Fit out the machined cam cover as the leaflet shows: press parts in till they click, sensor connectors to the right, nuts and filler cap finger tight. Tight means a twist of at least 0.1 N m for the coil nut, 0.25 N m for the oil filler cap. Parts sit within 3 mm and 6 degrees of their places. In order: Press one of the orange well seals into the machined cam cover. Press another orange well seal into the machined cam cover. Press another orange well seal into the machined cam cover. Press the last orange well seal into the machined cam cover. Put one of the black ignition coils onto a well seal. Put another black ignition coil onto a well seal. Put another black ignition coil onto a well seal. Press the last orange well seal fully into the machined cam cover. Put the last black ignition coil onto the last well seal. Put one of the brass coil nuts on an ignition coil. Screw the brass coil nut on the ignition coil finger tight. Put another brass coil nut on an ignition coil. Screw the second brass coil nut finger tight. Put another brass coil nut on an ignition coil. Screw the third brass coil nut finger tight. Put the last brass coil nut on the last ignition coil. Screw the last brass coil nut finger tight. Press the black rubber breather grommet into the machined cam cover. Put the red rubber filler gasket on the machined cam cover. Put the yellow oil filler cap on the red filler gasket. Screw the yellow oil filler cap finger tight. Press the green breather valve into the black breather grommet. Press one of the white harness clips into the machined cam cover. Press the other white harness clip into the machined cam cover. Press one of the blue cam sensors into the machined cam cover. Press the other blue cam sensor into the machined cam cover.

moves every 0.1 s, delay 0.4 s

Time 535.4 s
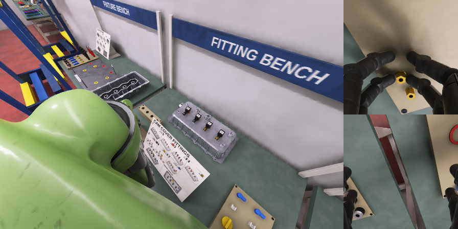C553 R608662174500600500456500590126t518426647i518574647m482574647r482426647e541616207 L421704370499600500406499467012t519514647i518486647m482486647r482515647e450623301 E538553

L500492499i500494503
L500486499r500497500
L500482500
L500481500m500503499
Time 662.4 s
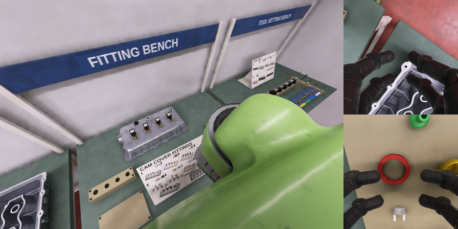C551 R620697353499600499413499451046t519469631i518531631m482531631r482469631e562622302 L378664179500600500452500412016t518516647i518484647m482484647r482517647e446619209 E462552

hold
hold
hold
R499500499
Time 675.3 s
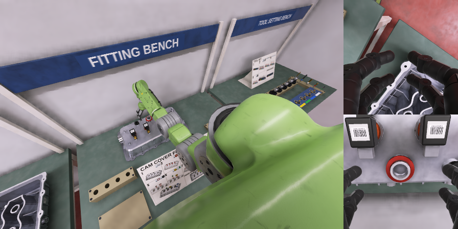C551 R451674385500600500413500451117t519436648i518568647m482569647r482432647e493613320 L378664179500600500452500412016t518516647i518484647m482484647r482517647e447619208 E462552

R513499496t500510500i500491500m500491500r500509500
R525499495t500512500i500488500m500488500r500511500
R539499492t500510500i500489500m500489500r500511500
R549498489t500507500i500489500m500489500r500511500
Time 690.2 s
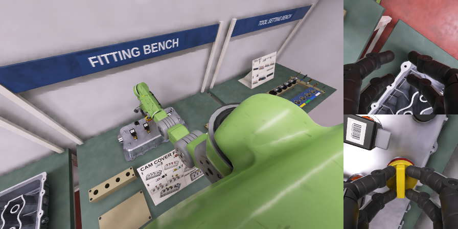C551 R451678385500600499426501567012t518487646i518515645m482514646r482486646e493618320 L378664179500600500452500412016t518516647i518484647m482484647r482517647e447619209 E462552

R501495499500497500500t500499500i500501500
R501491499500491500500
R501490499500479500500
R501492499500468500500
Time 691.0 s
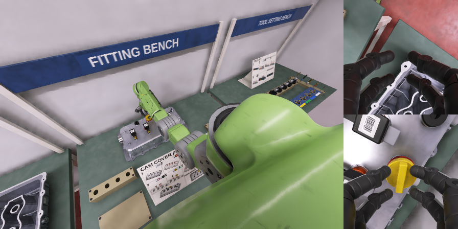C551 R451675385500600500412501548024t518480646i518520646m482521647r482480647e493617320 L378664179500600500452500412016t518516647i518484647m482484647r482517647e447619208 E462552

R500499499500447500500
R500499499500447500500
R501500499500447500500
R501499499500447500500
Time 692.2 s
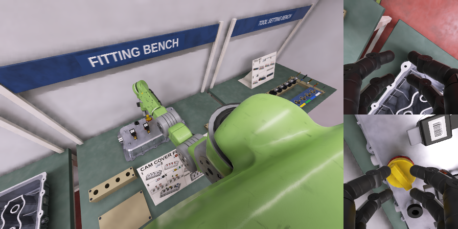C551 R451674385500600500530500405024t518480646i518520646m482521647r482480647e493610320 L378664179500600500452500412016t518516647i518484647m482484647r482517647e447619208 E462552

R501505499501494500500t500505500i500496500m500494499r500505500
Ri500496500m500494500r500505500
Rt500505500i500496500m500495500r500505500
Rt500505500i500496500m500495500r500505500
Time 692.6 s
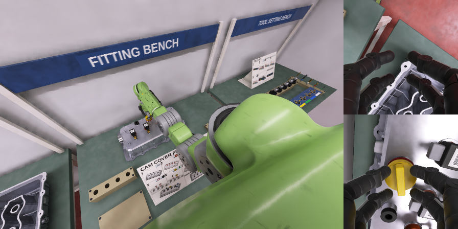C551 R451678385500600500572500430024t518480646i518520646m482520647r482480647e493608320 L378664179500600500452500412016t518516647i518484647m482484647r482517647e447619209 E462552

Rt500505500i500496500m500495500r500505500
Rt500499500i500496500r500501500
Rt500501499i500498500m500499499r500502499
Rt500510496i500488495m500486494r500515494
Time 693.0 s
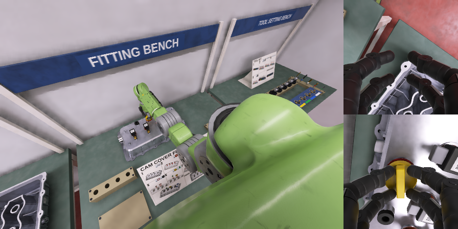C551 R451678385500600501574500433014t518486647i518516646m482514647r482486647e493609320 L378664179500600500452500412016t518516647i518484647m482484647r482517647e447619208 E462552

Rt500519491i500477488m500475487r500527486
R501499500500504500500t500524487i500469481m500467480r500534479
R501499499500522500500t500522488i500471483m500469482r500532481
R501499499500541500500t500521489i500472484r500530482
R501499499500549500500
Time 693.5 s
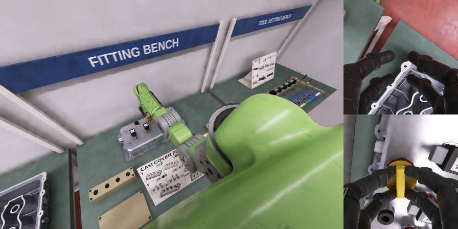C551 R451678385500600501574500433008t518488646i518512646m482511646r482488647e493609320 L378664179500600500452500412016t518516647i518484647m482484647r482517647e447619208 E462552

R501499499500551500500
R501499499500552500500
R501499499500552500500
R501499500500551500500
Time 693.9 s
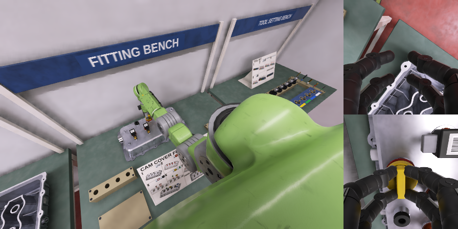C551 R451679385500600500540500408006t518490646i518511645m482511646r482489646e493610320 L378664179500600500452500412016t518516647i518484647m482484647r482517647e447619208 E462552

R501499500500551500500
R501499500500551500500
R501499500501552500500
R501499500501551500500
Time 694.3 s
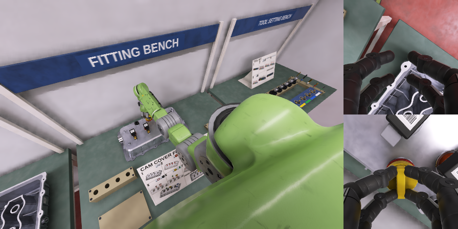C551 R451679385501600500463500407006t518490646i518511646m482511646r482489646e493613320 L378664179500600500452500412016t518516647i518484647m482484647r482517647e447619208 E462552

R501499500500551500500
R501499500500552500500
R501499500500551500500
R501499500500551500500
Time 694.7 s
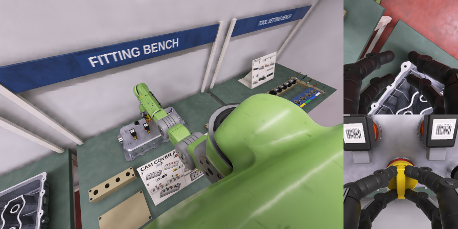C551 R451679385501600500408501461006t518490646i518511645m482511646r482489646e493616320 L378664179500600500452500412016t518516647i518484647m482484647r482517647e447619209 E462552

R501499500500548500500
R502499500501529500500
R502499500501510500500
hold
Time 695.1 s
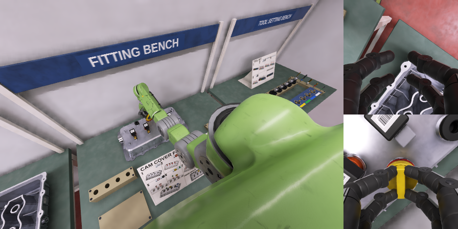C551 R451679385501600499407501537006t518490646i518511645m482511646r482489646e493618320 L378664179500600500452500412016t518516647i518484647m482484647r482517647e447619209 E462552

hold
Rt500515493i500479490m500476488r500523489
Rt500505498i500492497m500491497r500508497
Rt500499500i500501500m500501500r500499500
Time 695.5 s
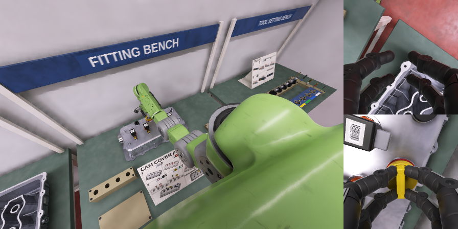C551 R451679385501600500427501568006t518490646i518511645m482511646r482489646e493619320 L378664179500600500452500412016t518516647i518484647m482484647r482517647e447619209 E462552

Rt500499500i500501500m500501500
Rt500499500i500502500m500502500r500499500
Rt500498500i500502500m500502500r500499500
Rt500494500i500505500m500506500r500494500
Rt500494500i500506500m500506500r500493500
Ri500504500r500495500
Rt500498500
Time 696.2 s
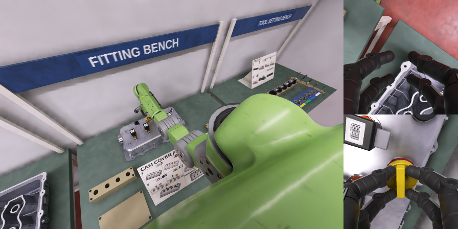C551 R451679385501600500426501568011t519487646i518514646m482514647r482487647e493619320 L378664179500600500452500412016t518516647i518484647m482484647r482517647e447619209 E462552

R500498499
R500495499500496501500
R501491499500490501500
R502490499500480500500e499491501
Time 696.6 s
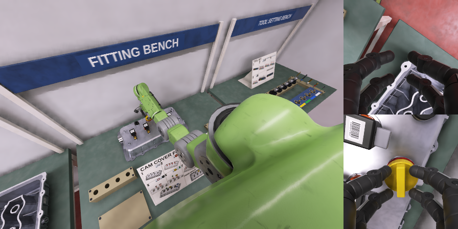C551 R451679385501600500426501568023t519481646i518519646m482519647r482481647e493619320 L378664179500600500452500412016t518516647i518484647m482484647r482517647e447619208 E462552

R501491499500468500500
R500495499500457500500
R501498499500450500500
R501498499500448500500
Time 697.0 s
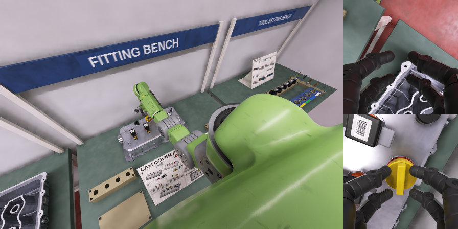C551 R451676385500600500419500559023t519480646i518519646m482520647r482480647e493618320 L378664179500600500452500412016t518516647i518484647m482484647r482517647e447619208 E462552

R501499500500447499500
R501499500500447499500
R501499499500447500500
R501500499500446500500
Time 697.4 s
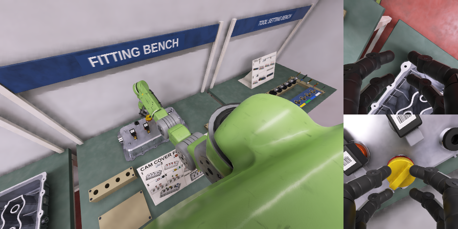C551 R451675385500600500400500495023t519480646i518519646m482520647r482480647e493615320 L378664179500600500452500412016t518516647i518484647m482484647r482517647e447619209 E462552

R501499499500446500500
R501499499500447500500e500491500
R501500499500448500500
R501499499500447500500
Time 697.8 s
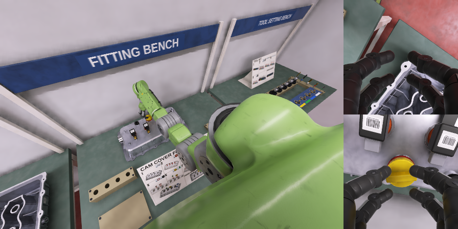C551 R451675385501600500435500424023t519480646i518519646m482520647r482480647e493613320 L378664179500600500452500412016t518516647i518484647m482484647r482517647e447619208 E462552

R501500499500448500500
R501503499500454501500
R501506499500462501500
R501508499500475500500
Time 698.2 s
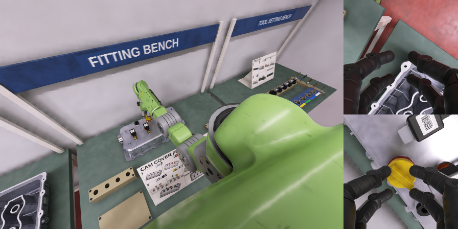C551 R451675385501600500510500401023t519480646i518519646m482520647r482480647e493610320 L378664179500600500452500412016t518516647i518484647m482484647r482517647e447619209 E462552

R501508500501487500500t500502501i500498501m500497500r500503500
R501505499500494500500t500505501i500496501m500494500r500506500
Rt500505500i500496500
Rt500507500i500494500m500494500r500506500
